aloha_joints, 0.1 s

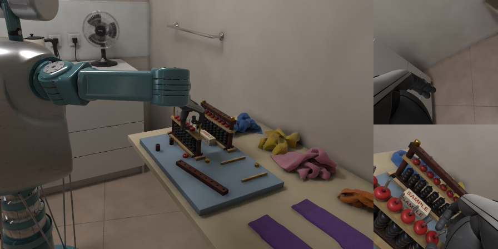R joints 121 73 -124 120 51 -67 83, 500 -376 917, 0 0 -100, 91 -41 0, 14, tips 18 27 106, 18 67 108, 7 45 63. L joints -24 45 20 144 39 -80 26, 317 345 825, -14 -1 -99, -99 0 14, 96, tips 15 12 123, 21 -106 124, 4 -106 125. Torso joints 258. Base. Camera -330 -959 1385, 74 54 -40, 61 -79 4
[-0.427, 0.789, 0.357, 2.508, 0.675, -1.398, 0.451, 1.00, 0.015, 0.012, 0.123, 0.021, -0.106, 0.124, 0.004, -0.106, 0.125, 2.116, 1.269, -2.163, 2.103, 0.883, -1.162, 1.455, 0.15, 0.018, 0.027, 0.106, 0.018, 0.067, 0.108, 0.007, 0.045, 0.063, 0.258, 0.000, 0.000, 0.000]

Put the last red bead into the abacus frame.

[-0.426, 0.789, 0.357, 2.508, 0.675, -1.397, 0.451, 1.00, 0.015, 0.012, 0.123, 0.021, -0.106, 0.124, 0.004, -0.106, 0.125, 2.138, 1.262, -2.138, 2.117, 0.915, -1.237, 1.497, 0.22, 0.017, 0.021, 0.106, 0.017, 0.072, 0.107, 0.007, 0.045, 0.069, 0.258, 0.000, 0.000, 0.000]
